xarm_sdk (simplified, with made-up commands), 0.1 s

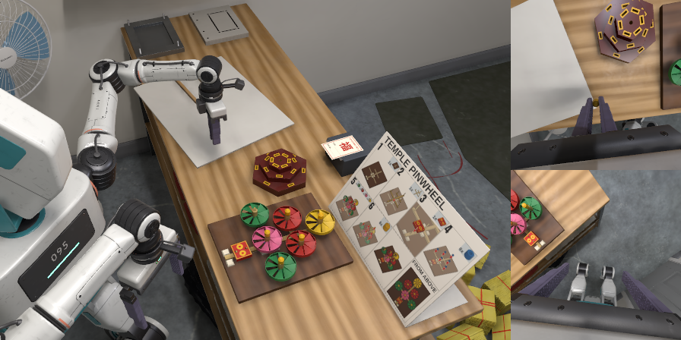R 372 32 236, 0 0 -100, 0 -100 0, 128. L 171 612 124, -1 0 -100, 73 -68 -1, 15. Base. Camera 782 -337 1160, -31 62 -73, 90 44 0
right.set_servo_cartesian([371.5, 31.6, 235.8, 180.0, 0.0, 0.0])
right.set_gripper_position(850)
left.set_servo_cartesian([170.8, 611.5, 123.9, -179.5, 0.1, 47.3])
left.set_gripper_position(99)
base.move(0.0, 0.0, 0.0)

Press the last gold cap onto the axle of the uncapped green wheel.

right.set_servo_cartesian([371.6, 31.9, 235.9, 180.0, 0.0, 0.0])
left.set_servo_cartesian([216.6, 577.9, 123.5, -180.1, 0.1, 47.2])
left.set_gripper_position(0)
